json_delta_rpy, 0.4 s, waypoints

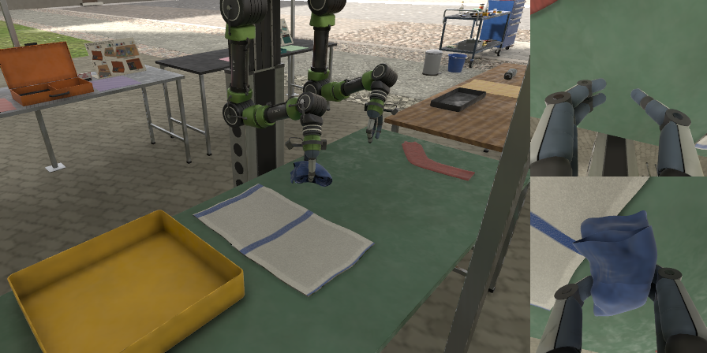R 400 -236 107, -5 5 -100, -69 72 8, 11, tips 0 -14 144, 12 14 146, -12 14 146. L 393 149 131, 0 0 -100, 25 -97 0, 34, tips 0 26 146, 12 -25 147, -12 -25 147. Base. Camera 1119 -1115 705, -65 60 -47, 69 72 -3

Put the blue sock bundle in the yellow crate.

{"right": {"position": {"x": 20.0, "y": -137.6, "z": 18.4}, "rotation": {"roll": -0.1, "pitch": 0.0, "yaw": -11.2}, "grip": 0.00, "thumb": {"thumb_x": 0.0, "thumb_y": 11.8, "thumb_z": -4.4}, "index": {"index_x": 0.0, "index_y": -12.0, "index_z": -4.0}, "middle": {"middle_x": 0.0, "middle_y": -10.5, "middle_z": -4.0}}, "left": {"position": {"x": -0.1, "y": 0.0, "z": 0.0}, "thumb": {"thumb_x": 0.0, "thumb_y": -0.1, "thumb_z": 0.0}, "index": {"index_x": 0.0, "index_y": -0.6, "index_z": 0.1}, "middle": {"middle_x": 0.0, "middle_y": -0.6, "middle_z": 0.0}}, "base": {"forward": 0.1, "left": -0.1, "turn_left": 0.0}}
